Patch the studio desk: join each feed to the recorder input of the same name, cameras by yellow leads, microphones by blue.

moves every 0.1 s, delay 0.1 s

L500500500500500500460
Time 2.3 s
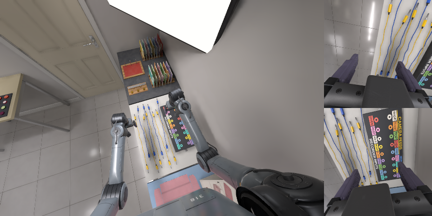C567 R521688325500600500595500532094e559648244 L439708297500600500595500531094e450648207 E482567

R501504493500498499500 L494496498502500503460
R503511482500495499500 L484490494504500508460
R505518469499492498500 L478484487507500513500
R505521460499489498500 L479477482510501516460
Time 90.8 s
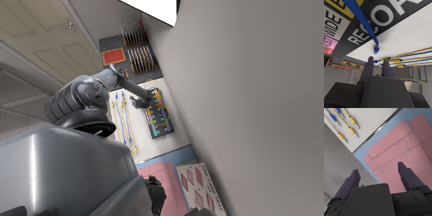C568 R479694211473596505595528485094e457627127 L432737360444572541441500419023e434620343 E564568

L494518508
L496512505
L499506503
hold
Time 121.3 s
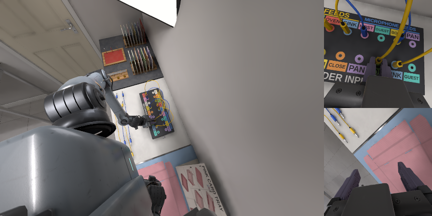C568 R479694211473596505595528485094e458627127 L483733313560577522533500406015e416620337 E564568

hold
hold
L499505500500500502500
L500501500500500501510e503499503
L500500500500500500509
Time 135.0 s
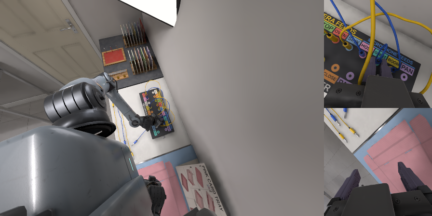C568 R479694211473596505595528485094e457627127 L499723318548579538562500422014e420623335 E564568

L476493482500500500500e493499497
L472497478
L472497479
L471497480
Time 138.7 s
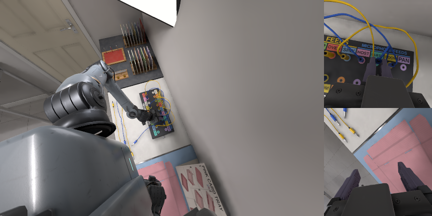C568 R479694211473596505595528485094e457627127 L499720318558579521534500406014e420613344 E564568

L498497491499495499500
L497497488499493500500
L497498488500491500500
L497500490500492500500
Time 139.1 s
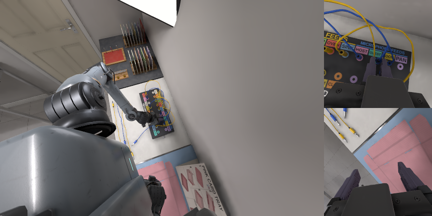C568 R479694211473596505595528485094e457627127 L499720315557579524540499408014e419615342 E564568

L498502493500493500500
L500502499501494500500
L501503502500495500500
L501502506500496500500
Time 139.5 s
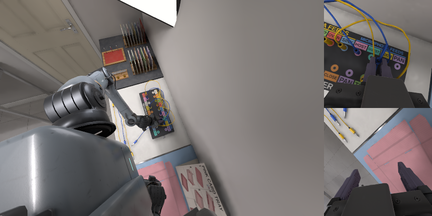C568 R479694211473596505595528485094e457627127 L498720312554579530550499413014e420620338 E564568

L502501510500497500500
L503500511
L503499510
L501499507
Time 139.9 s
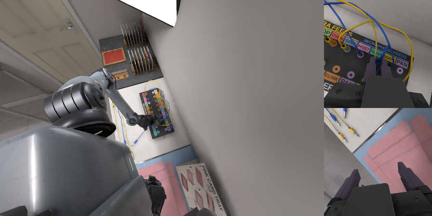C568 R479694211473596505595528485094e457627127 L499721316553579532553499415014e420619339 E564568

L501500505
hold
hold
hold
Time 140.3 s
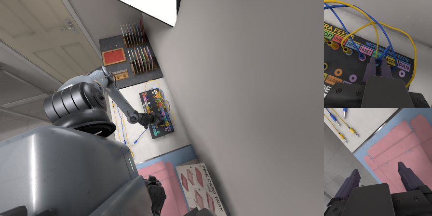C568 R479694211473596505595528485094e457627127 L500720318553579532553499415014e420618340 E564568

L499504499
L499507499500500501500
L499509499
L500509500
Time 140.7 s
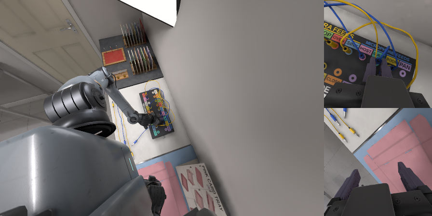C568 R479694211473596505595528485094e457627127 L499722318552579532553500415014e420619339 E564568

L500511500
L500511500
L500511500
L500511500
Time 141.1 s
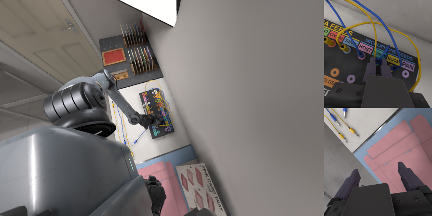C568 R479694211473596505595528485094e457627127 L499727318552579532553500415014e421621337 E564568

L500511500e505506497
L500511500e505505498
L500512500e504506496
L500511500e503505496
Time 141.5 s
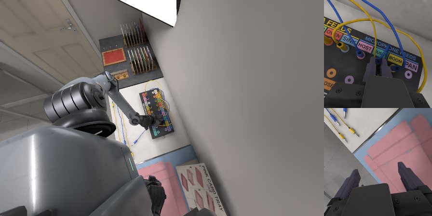C568 R479694211473596505595528485094e457627127 L499730318552579533553499415014e422623336 E564568

L500511500e503505496
L499512499e503505496
hold
L498510499
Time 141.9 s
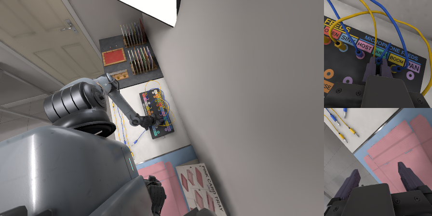C568 R479694211473596505595528485094e457627127 L500732318553578533554499416015e423625334 E564568

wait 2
L499505499500500501500
L499501500500500501510
L499500500500500500509
hold
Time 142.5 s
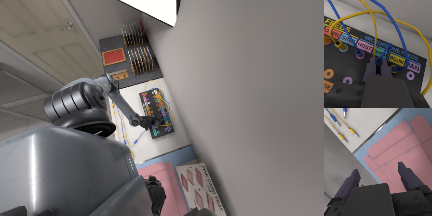C568 R479694211473596505595528485094e457627127 L499732318553578534554500416014e423625334 E564568

hold
L499498499
L493488495
L484476491
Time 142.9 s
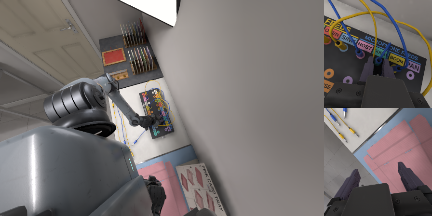C568 R479694211473596505595528485094e457627127 L499732318554577534554500416023e423625335 E564568

L474467485498500502500
L467463479495499503500
L461467475487498508500e484464520
L459473472480497513500e489453528
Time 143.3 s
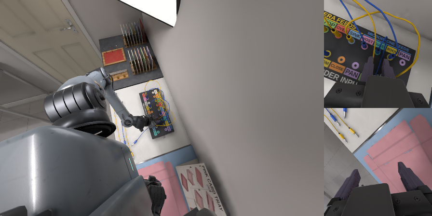C568 R479694211473596505595528485094e457627127 L489718312552580531554498416023e415617339 E564568

L464481475478498514500e496452527
L468490476477499515500
L472498478477499517500
L474503481478499518500
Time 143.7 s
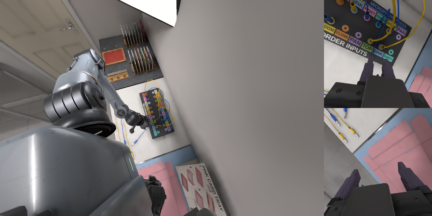C568 R479694211472596505595528485094e457627127 L472710299531595501559481422023e413595350 E564568

L475508483479500520500
L476512484479501522500
L479516484480501524500
L481519485483500526500
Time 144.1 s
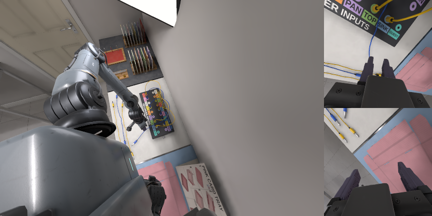C568 R479694211473596505595528485094e458627127 L462714291502595470565476428023e419599351 E564568

L484522486485499528500
L485524487486499528500
L488525487487498527500e545542480
L490526488489498525500e548538477
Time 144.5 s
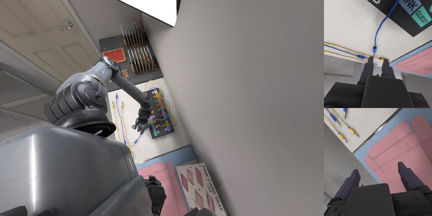C568 R479694211473596505595528485094e458627127 L455722286471583451573486433023e430613347 E564568

L493524490492498519500e541533475
L494521492495498514500
L495514495497499508500
L499506498
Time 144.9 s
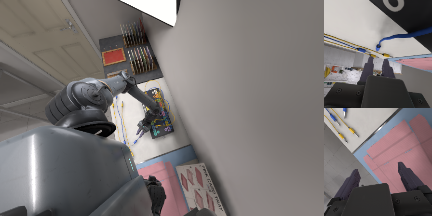C568 R479694211473596505595528485094e458627127 L451733281451563440577499437023e447627337 E564568

hold
hold
L499501499
L494505493
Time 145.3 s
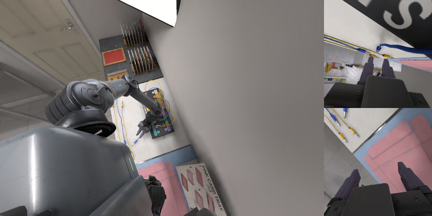C568 R479694211473596505595528485094e457627127 L451734280450562439577500437023e449629335 E564568

L488510487
L484514482500501500500
L485517483
L488517486
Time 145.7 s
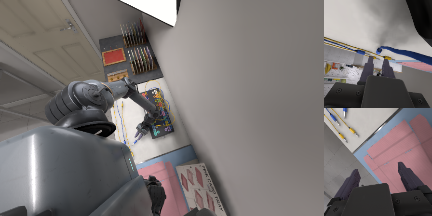C568 R479694211473596505595528485094e457627127 L446738276450562439577500436023e448631332 E564568

L491515490
L494511494
L497508497
L500505499
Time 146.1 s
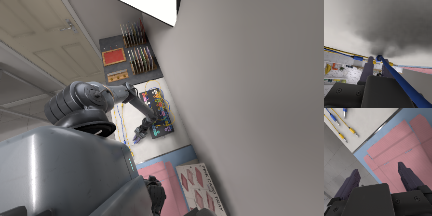C568 R479694211473596505595528485094e457627127 L442744271450562439577500436023e448635327 E564568

hold
hold
L500501500501500500476
hold
L500501500500500500500
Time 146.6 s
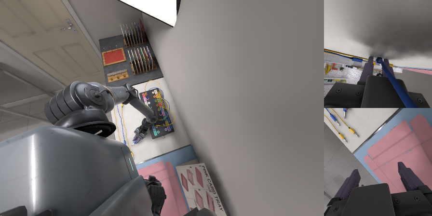C568 R479694211473596505595528485094e457627127 L442745270449562440577500436023e448636326 E564568

hold
hold
hold
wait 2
L500486501
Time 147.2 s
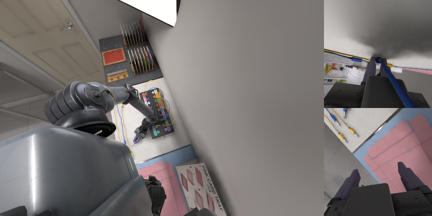C568 R479694211473596505595528485094e457627127 L442745270450561439577500436014e449636326 E564568

L500470500501501498500
L500462501504502491500e464474530
L501461501506504484500e452470528
L502464502508506479500e452466524
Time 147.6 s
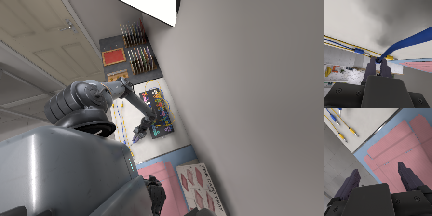C568 R479694211473596505595528485094e457627127 L443735270452566442576498435014e440629334 E564568

L505469502509506475500e458462522
L508476502510505473500e464462519
L510483503511505472500
L513488503513504473500
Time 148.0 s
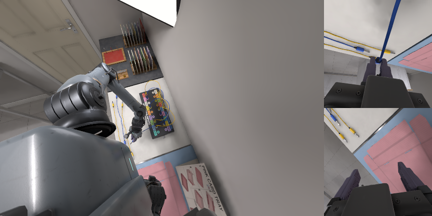C568 R479694211472596505595528485094e457627127 L444721272476587457566483427014e421614344 E564568

L516492504514503474500
L519496506516503475500e472491491
L520500508517504477500e470503482
L522502510519504478500e471515473
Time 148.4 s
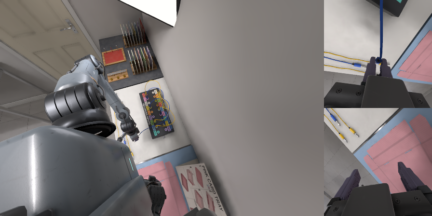C568 R479694211472596505595528485094e457627127 L451717274510597478553477419014e409605344 E564568

L528504512521504478500e478525467
L534505515522505479500e488532465
L542506517522507479500
L547505518519506482500
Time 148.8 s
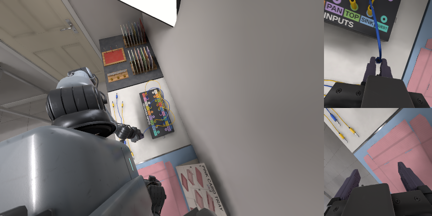C568 R479694211472596505595528485094e457627127 L463718280539592505542487410014e400614332 E564568

L550503517514505486500
L547503515508503491500
L537503512
L525503507501501500500
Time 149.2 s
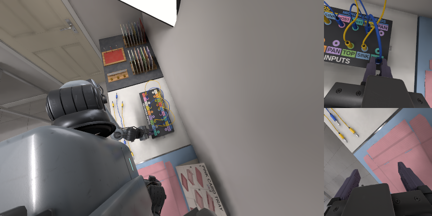C568 R479694211473596505595528485094e458627127 L483720288557579520534500406014e404624324 E564568

L514502504
L506501501500500500500
hold
L501500500
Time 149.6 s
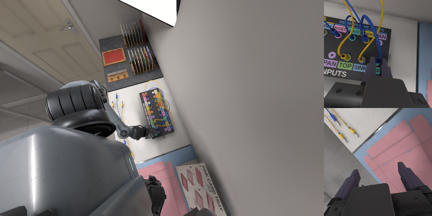C568 R479694211473596505595528485094e457627127 L490721290557579521533501406014e407626324 E564568

hold
hold
L500503500
L500507500
L500509500499500499500
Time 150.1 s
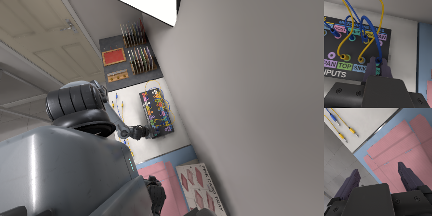C568 R479694211473596505595528485094e457627127 L491721290558579521533500406014e407626324 E564568

L500510500
L500510500e505504499
L500511500
L500511500
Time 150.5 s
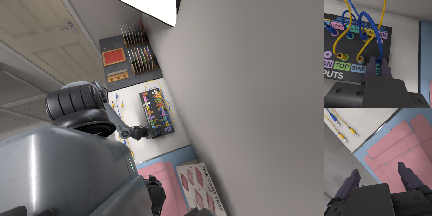C568 R479694211473596505595528485094e457627127 L491726290558579520533499406014e409628323 E564568

L499511500
L500512500
L500512500
L500514500
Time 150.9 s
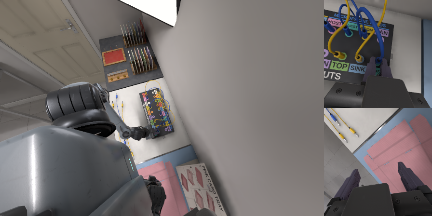C568 R478694211473596505595528485094e457627127 L491729290559578520534499406015e410629321 E564568

L500514500
L500512500
L500511500
L500511500
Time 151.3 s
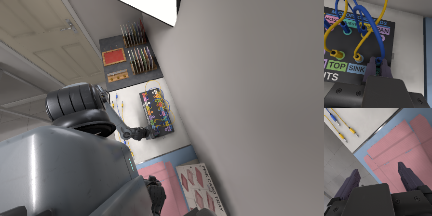C568 R478694211473596505595528485094e457627127 L491732290560578521534499406014e410631320 E564568

hold
hold
L500505500500500502500
L500500500500500500510
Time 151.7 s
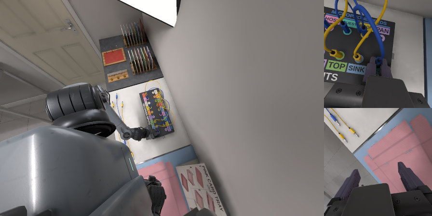C568 R479694211473596505595528485094e457627127 L491732290560577521534499406014e410631319 E564568

L500499500500500500509
hold
hold
L499498500
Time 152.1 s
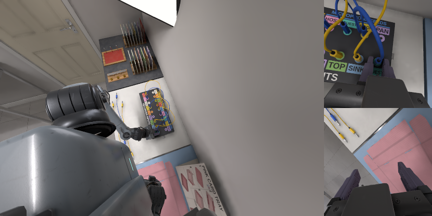C568 R479694211473596505595528485094e457627127 L491732290560577521534499406023e410631319 E564568

L492489497
L483477494
L472468492499502501500
L465464493497504503500
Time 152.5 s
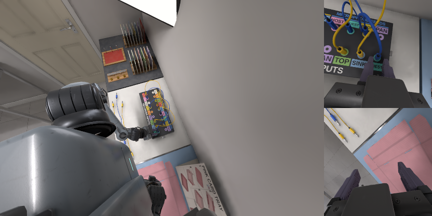C568 R479694211473596505595528485094e457627127 L486725288560577520533499406023e407628321 E564568

L458468498493511508500e490454540
L454475502490517513504
L455482510489520516500
L457489513490522518500
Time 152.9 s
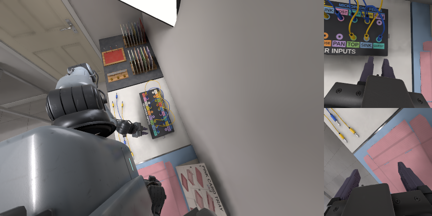C568 R479694211472596505595528485094e457626127 L467712287550587500516491402023e402609337 E564568

L459494517492522519500
L461497520494522519500
L462500523496523520500
L464502526498523520500
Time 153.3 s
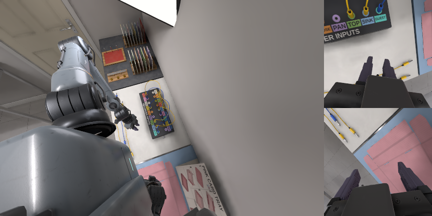C568 R479694211473596505595528485094e457627127 L450710295521595479487481403027e407586350 E564568

L466504527501523519500
L467505528504523519500
L469507529506523518500
L471509529508523517500
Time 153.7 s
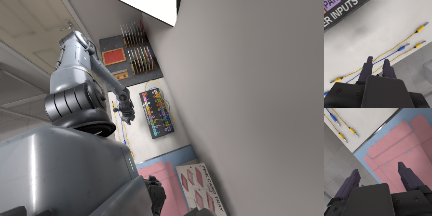C568 R479694211473596505595528485094e457627127 L433712307483597482458476413027e410585352 E564568

L472510529511524515500
L473511530513524514500
L473512530515523513500
L476514530516523510500
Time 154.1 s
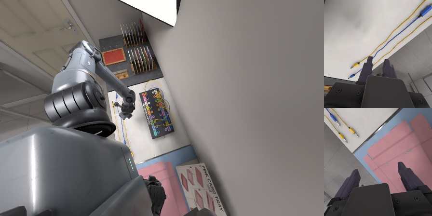C568 R479694211473596505595528485094e457627127 L423716318462593505437478426027e412593351 E564568

L477515530518523508500
L479516529519522507500
L482516525518519504500
L484516522517517502500
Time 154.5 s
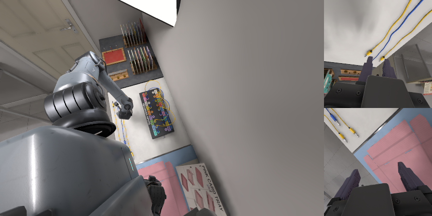C568 R479694211473596505595528485094e457627127 L413722331460582541417487445027e413603347 E564568

L485515521516516502500
L488515519515516500500
L491515518515514499500e529527492
L494515517512511498500e521527488
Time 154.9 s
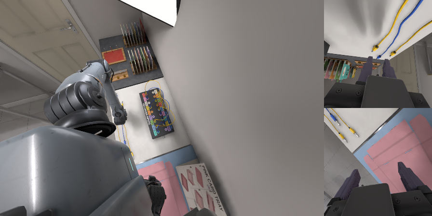C568 R479694211473596505595528485094e457627127 L407729339471568567407496465027e420610346 E564568

L494515510507508499500e514522488
L498509506504504499500
hold
hold
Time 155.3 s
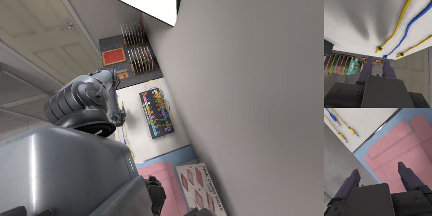C568 R479694211473596505595528485094e457627127 L405734344479561576404500473027e427619341 E564568

L499500499
hold
hold
L500500499
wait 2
L499501501
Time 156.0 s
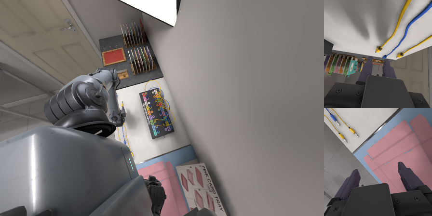C568 R479694211473596505595528485094e457627127 L405734343479561576404500473027e426619341 E564568

L497505509
L494509517
L493513522500499501500
L494516522
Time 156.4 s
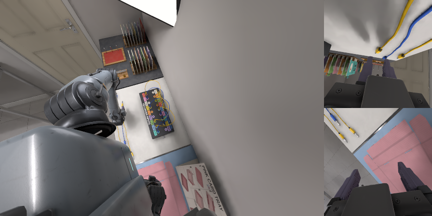C568 R479694211473596505595528485094e457627127 L404736347479561576404500473027e426620341 E564568

L495516518
L496515513
L498512508
L499508504
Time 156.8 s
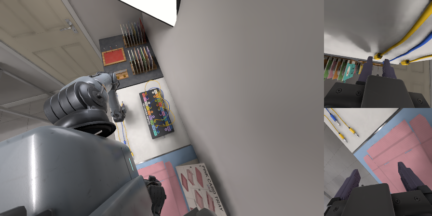C568 R479694211473596505595528485094e457627127 L401743355478561576404500472027e425623337 E564568

L499504502
hold
hold
L500501500500500500473
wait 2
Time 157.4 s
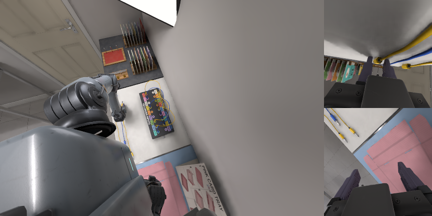C568 R479694211473596505595528485094e457627127 L401745356478561576404500472027e425624336 E564568

hold
hold
hold
hold
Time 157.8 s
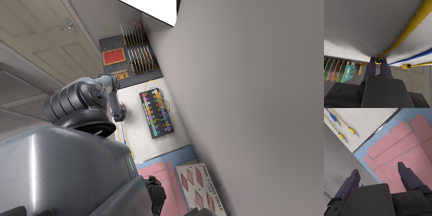C568 R479694211473596505595528485094e457627127 L401745356478561576404500472015e425624336 E564568

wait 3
L500488500498498499500
L501477500496495497500
L504475503494489493500
L508480502490483489500
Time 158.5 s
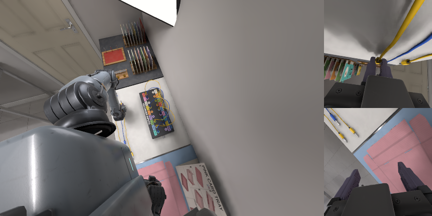C568 R479694211473596505595528485094e457626127 L401740356477564573405501469015e424619341 E564568

L513483502488480485500
L515484503488479483500
L516487503489479483500
L518488503490479482500
